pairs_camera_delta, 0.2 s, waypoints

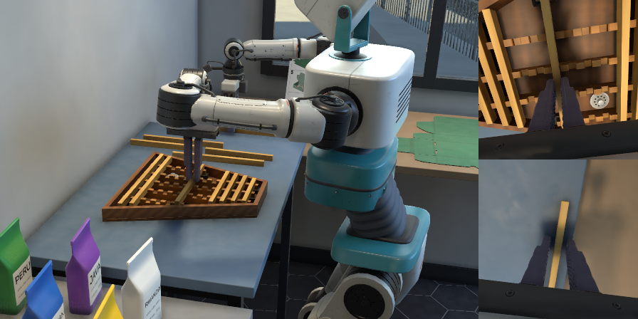R -23 -109 2188, -2 92 38, 22 -37 90, 26. L -121 44 1747, -3 92 39, -98 -11 18, 10. Base. Camera 1617, 2 -92 -39

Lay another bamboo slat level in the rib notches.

R: position x=+0 y=+2 z=+1 rotation rx=+0.0 ry=-0.1 rz=+0.1 | L: position x=+0 y=+1 z=+1 rotation rx=+0.0 ry=-0.1 rz=+0.0 grip=-10 | base forward=+0 left=+0 turn_left=+0.0
